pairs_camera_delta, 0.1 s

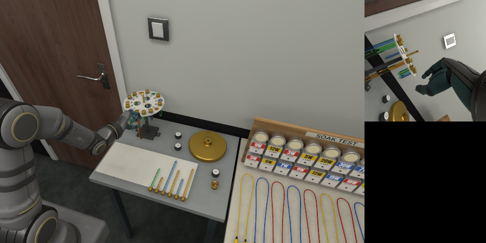R -175 0 903, 55 18 82, 19 -98 9, 12, tips 12 22 105, 13 56 106, 6 36 62. Base. Camera 847, 1 -72 -69

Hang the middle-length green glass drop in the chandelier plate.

position x=+12 y=+58 z=-8 rotation rx=+2.8 ry=+4.2 rz=+16.6 grip=-1 thumb thumb_x=+0 thumb_y=+0 thumb_z=+0 index index_x=+0 index_y=-1 index_z=+0 middle middle_x=+0 middle_y=+0 middle_z=+0 | base forward=+0 left=+0 turn_left=+0.0
